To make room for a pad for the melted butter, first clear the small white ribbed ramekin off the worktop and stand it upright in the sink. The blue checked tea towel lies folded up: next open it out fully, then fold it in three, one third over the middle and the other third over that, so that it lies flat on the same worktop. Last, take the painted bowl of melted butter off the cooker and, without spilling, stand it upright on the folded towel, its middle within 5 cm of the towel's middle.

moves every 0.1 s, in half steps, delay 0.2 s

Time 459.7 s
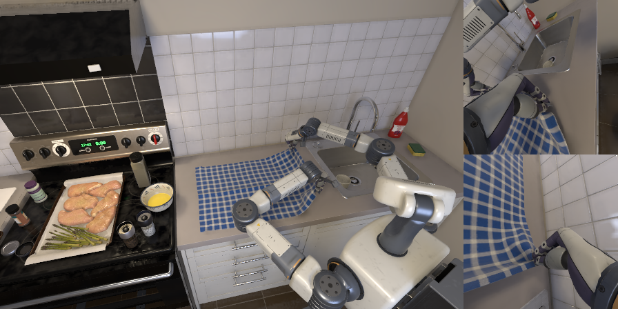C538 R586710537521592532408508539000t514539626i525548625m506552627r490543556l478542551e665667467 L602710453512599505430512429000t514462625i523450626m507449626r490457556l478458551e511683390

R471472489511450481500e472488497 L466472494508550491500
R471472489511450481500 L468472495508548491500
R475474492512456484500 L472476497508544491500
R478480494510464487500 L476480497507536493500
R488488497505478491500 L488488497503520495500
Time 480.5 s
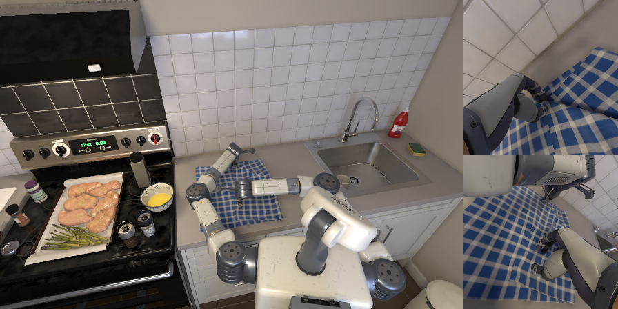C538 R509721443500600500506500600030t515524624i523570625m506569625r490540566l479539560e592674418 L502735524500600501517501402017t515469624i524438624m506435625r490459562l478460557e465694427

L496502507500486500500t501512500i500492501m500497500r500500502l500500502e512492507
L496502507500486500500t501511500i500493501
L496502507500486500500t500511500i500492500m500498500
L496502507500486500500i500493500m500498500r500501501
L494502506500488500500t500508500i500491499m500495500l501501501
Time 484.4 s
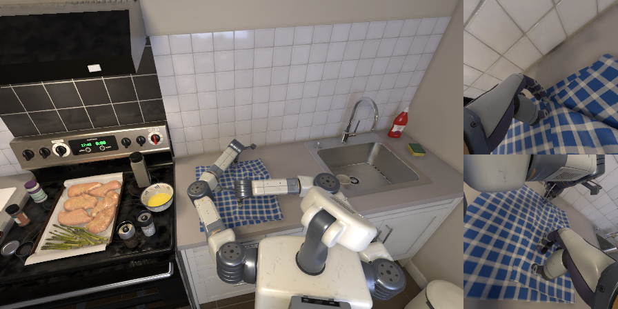C538 R509721443500600500506500600030t515524624i523570625m506569625r490540566l479539560e592674418 L502732524500600500526500403026t515474624i524433625m506433625r490460566l478461559e467692427

L500516500
L500506500
hold
Lm500499500
hold
hold
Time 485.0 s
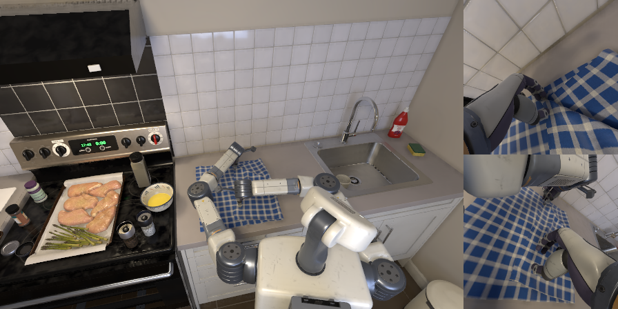C538 R509721443500600500506500600030t515524624i523570625m506569625r490540566l479539560e592674418 L502735524500600500526500403026t515474624i524433625m506433625r490460566l478461559e467693427

L501504498505500503500i500499501
L500504500506498501500t500503500i499496501m500497501
L496504502504494500500m500496501
L496506507500490500500t500507500i500493500m500495500
L496506507497488501500
L496506507496488500500t500508500i500492500m500496500
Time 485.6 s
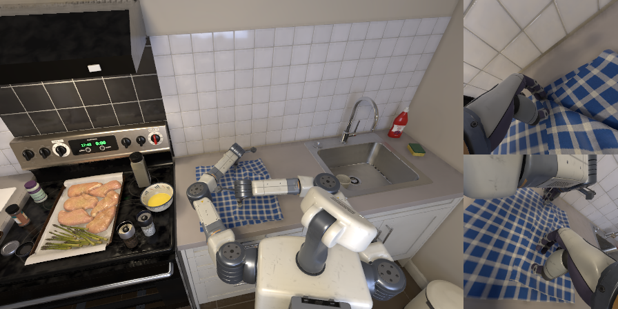C538 R509721443500600500506500600030t515524624i523570625m506569625r490540566l479539560e592674418 L502735524499600503528503404029t515474624i523431626m506431626r490460566l478461559e466694427

L494506506496488500500t501508500i500494499
L495504504498488499500t501510500i500493499m500496500
L495504504498488499500t501509500i500498500
L495504504498488499500t501510500i500499500m500496500
L495504504498488499500
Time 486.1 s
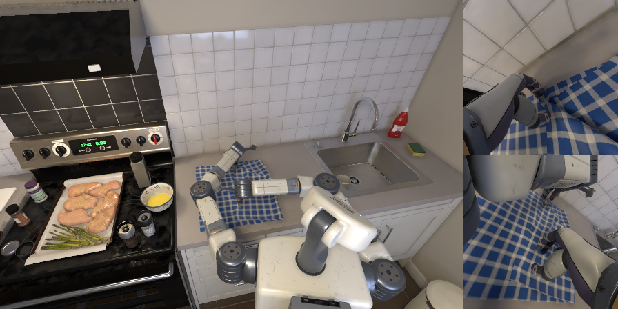C538 R509721443500600500506500600030t515524624i523570625m506569625r490540566l479539560e592674418 L500735525500600501537501407044t515482624i523422625m506425626r490460566l478461559e469693428

L495504504498488499500t500508500i500498500m500495500
L494504506498488499500m500495500
L495504504499490502500t500503500m500494500
L496504502499494502500
Lt500499501m499495501
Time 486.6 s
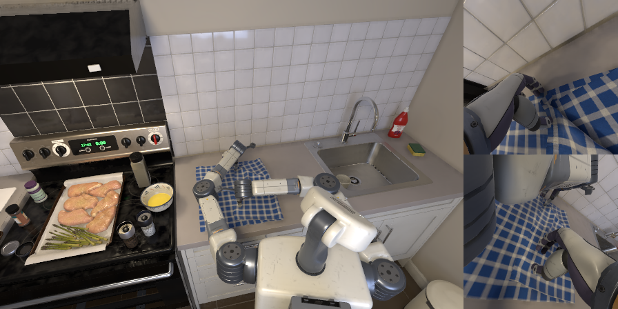C538 R509721443500600500506500600030t515524624i523570625m506569625r490540566l479539560e592674418 L499736526501600499547499412059t515493624i523419625m507421625r490460566l478461559e473693430

Lt500494501i500502500m500501501
Lt501487500i500505500m500505500r500500498l501500498
Lt501481498i500508499m500508498r500500497
Lt501481497i500509499m500509498l501500497
Lt501488498m500507499r500500497
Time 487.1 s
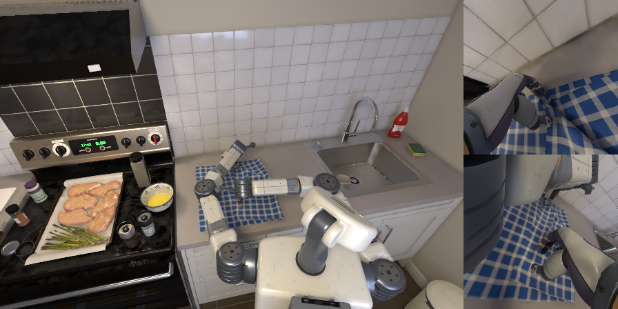C538 R509721443500600500506500600030t515524624i523570625m506569625r490540566l479539560e592674418 L499735526500600499548499413050t515487624i523422625m506422625r490460565l479461558e473692430

Lt500497500i500504500m500504501r500500497l501500498
Lt500501501l501500498
Lt500502501r500500497l500500498
R501504503500498500500 L500502500498500499500t500502501i500502500m500501500r500499498l500499498
R503520511500492500500 L499500502493500496500t500503501l500499499
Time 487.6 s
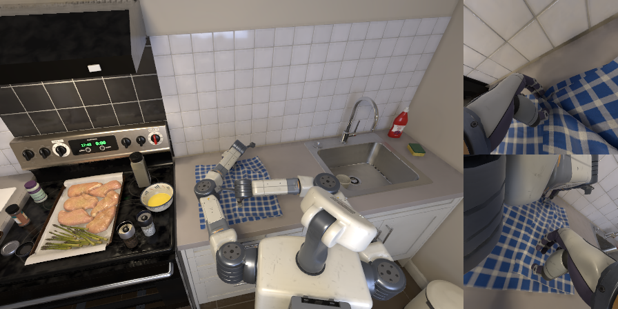C538 R509721443500600500506500600030t515524624i523570625m506569625r490540566l479539560e592674418 L499736526500600499549499413029t515474623i524429625m506431624r490460561l479461555e473692430

R507538519500488500500 L500498504488500493500m500501501r500499501l500500501
R511548523500486500500 L500498504486500492500r500500502l500500502
R511546521500486500500 L501496503487500494500r500500503l500501503
R506536513 L499498502491500495500
R501530505e506508501 L500500500497500498500r500500502l500500502
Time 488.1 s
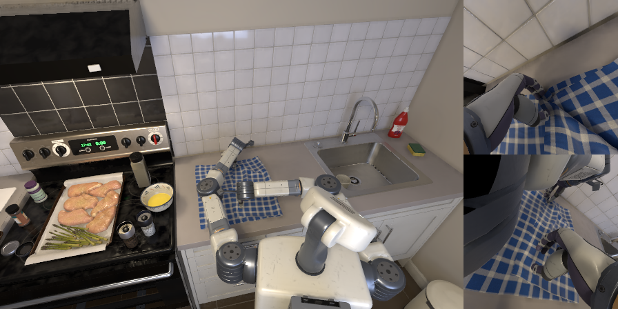C538 R511728446500600500497500600030t515524624i523570625m506569625r490540566l479539560e596679420 L499735526505599491548490413031t515477624i524431625m506432625r491459561l479460555e478691432

R499524502 Lt500511500i500488501m500486500r500500502l500500502
R500522500 Lm500483500
Lm500482499r499500502l500500502
Li500495500m500488500r499500502
R499502502 Lr500500502
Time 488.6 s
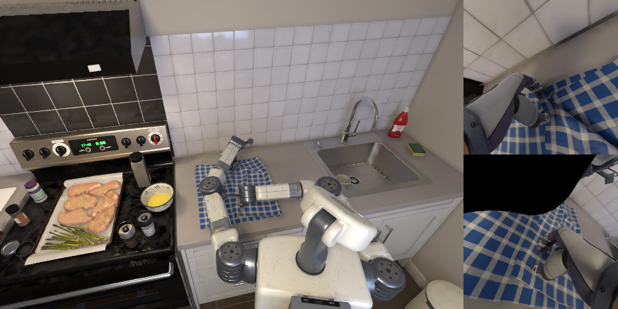C538 R511735447500600500495500600030t515524624i523570625m506569625r490540566l479539560e596682420 L499735526506599489548487413050t515486624i524421626m506420625r491459564l478461558e479690432

Li500498500
Lm500498501
Li500500499
Ri500499500 L499504502i500501500m500500501
R498502499 Lm500501501
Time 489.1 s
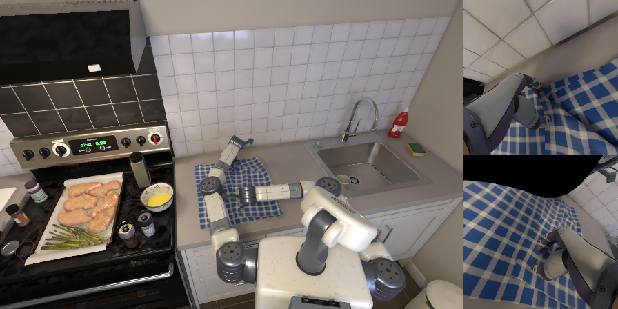C538 R511735447500600500495500600030t515524624i523570625m506569625r490540566l479539560e596682420 L499735526506599489548487413057t515488624i524417626m506414624r490459566l478460559e479690432

R500502496i501499500e497512501
R502502489e502520501 Li500501500m500502501
R503502483e503522502
R504502479e504516500 Lm500502501
R503502476 Lm500502501
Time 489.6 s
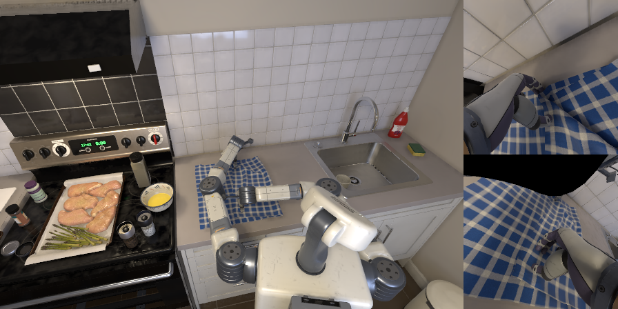C538 R511735446500600500495500600030t515525624i524569625m506569625r490540566l479539560e597684420 L499735527506599489548488413056t515488624i524418625m506416625r490459566l478460559e479690432

R504502474
R505502473i499500500
R506502475
R504502479
R501502487t499499500 L500504500
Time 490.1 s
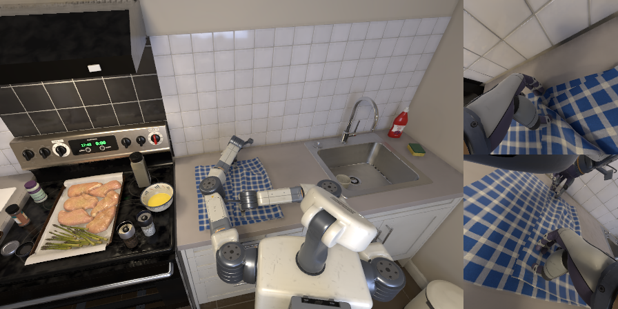C538 R512735440500600500495500600030t515525624i524569625m506569625r490540566l479539560e597686420 L499735526506599489548488413054t515488624i524419625m506420625r490459566l478460559e479690432

Ri500499500 Lm500498500
Rt500498501
R500502500i500498500
hold
Rt500498500 Lm500497501
R500502496
R501502491
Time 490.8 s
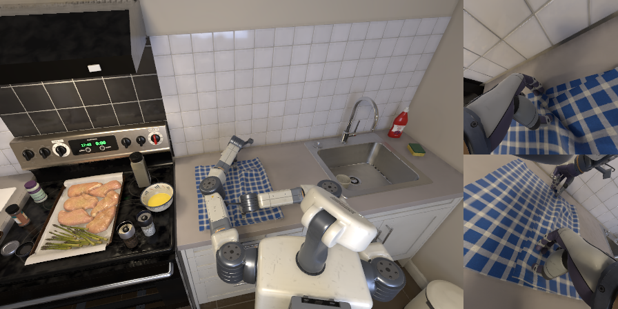C538 R513735437500600500495500600030t515525625i524570626m506569625r490540566l479539560e597686420 L499735526506599489548487413054t515488624i524419625m506420625r490459566l478460559e479690432

R501502487t500498500i500498499
R502498489 L500498500
R501482494 L500484500
R501464498t501495500i500503500m500503500 L499466502t500495500i500505500m500504500
R504450500500498500500t500497500i500504500e504468500 L502450501500502500500
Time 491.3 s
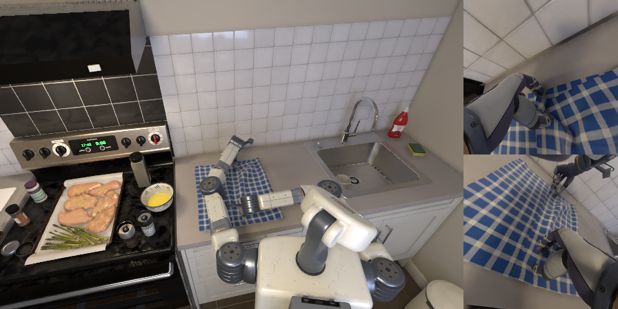C538 R513735435500600500495500600030t515524624i524568625m506569625r490540566l479539560e598685420 L499734526506599489548487413055t515488624i524419625m506418626r490459566l478460559e479690432

R508448498500496500500t500499500e510446499 L506446501503508502500t500495500i500505500m500506499
R517454499500492500500e522442499 L511454502508518502500t500496500i500505500m500506500
R521464496500490500500e531458500 L511466505510528504500t500496500m500505500
R525468497500488500500e536456499 L510468506512532503500i500503500
R525472494500486500500e537456497 L514474504511532505500t500492499i500505499m500504499r500500499
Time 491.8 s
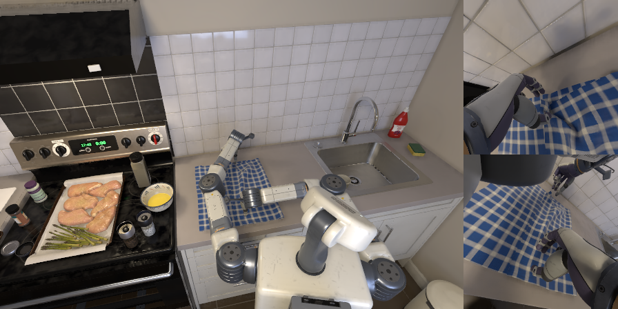C538 R515723434500600500491500600036t515521624i524572625m506572625r490540566l479539560e602675420 L500723527504600491541491409042t515482624i524426625m506425625r490459566l478460559e477685432

R524474496500488500500e533466496 L512478503511528505500t500501500i500501500m500501500r500501500
R518482497500492500500 L512484503508522502500t500493499i500504499m500504499r500500499
R510492499 L505492503t500502501i500498501m500499501r500500501
Lm500499500
hold
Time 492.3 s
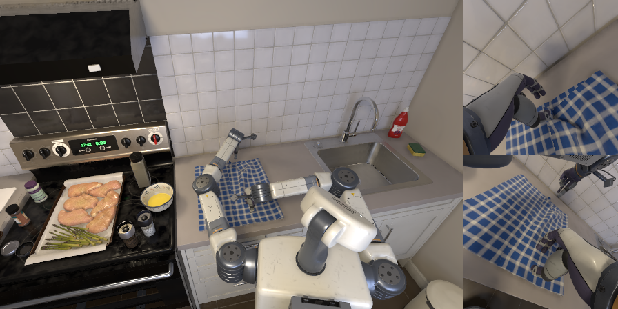C538 R521717433500600500482499598036t515521624i524572625m506572625r490540566l479539560e609668420 L503717528500600500519500402031t515476624i524430625m506430625r490460566l478460559e473685430

Li500499500m500499500
hold
hold
Le494492499
Le490478496
Le489466495
